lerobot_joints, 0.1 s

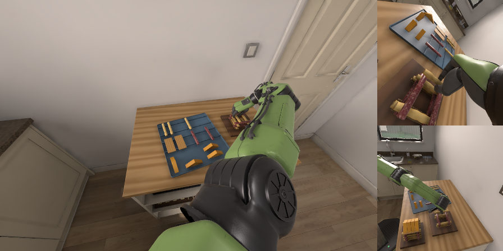R joints -55 88 29 80 40, 228 -716 86, 20 -17 -97, 66 75 0, 4, tips 15 32 124, 16 59 125, 6 44 67, -10 41 59. Torso joints 742. Base. Head -52 46. Camera 100 -64 618, 43 -55 -72, -79 -61 0
{"j1.pos": -55.0, "j2.pos": 87.9, "j3.pos": 28.5, "j4.pos": 80.2, "j5.pos": 39.9, "grip.pos": 4, "thumb_x.pos": 15.4, "thumb_y.pos": 32.5, "thumb_z.pos": 124.0, "index_x.pos": 15.9, "index_y.pos": 58.7, "index_z.pos": 125.2, "middle_x.pos": 6.2, "middle_y.pos": 44.1, "middle_z.pos": 67.2, "ring_x.pos": -9.6, "ring_y.pos": 41.4, "ring_z.pos": 59.4, "t1.pos": 741.9, "forward.pos": 0.0, "left.pos": 0.0, "turn_left.pos": 0.0, "pan.pos": -52.1, "tilt.pos": 46.1}

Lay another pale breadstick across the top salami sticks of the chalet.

{"j1.pos": -54.9, "j2.pos": 87.3, "j3.pos": 29.8, "j4.pos": 78.3, "j5.pos": 39.2, "grip.pos": 0, "thumb_x.pos": 16.1, "thumb_y.pos": 38.4, "thumb_z.pos": 122.4, "index_x.pos": 16.4, "index_y.pos": 54.3, "index_z.pos": 124.0, "middle_x.pos": 6.1, "middle_y.pos": 43.9, "middle_z.pos": 67.4, "ring_x.pos": -9.6, "ring_y.pos": 41.4, "ring_z.pos": 59.3, "t1.pos": 741.9, "forward.pos": 0.0, "left.pos": 0.0, "turn_left.pos": 0.0, "pan.pos": -52.0, "tilt.pos": 46.2}
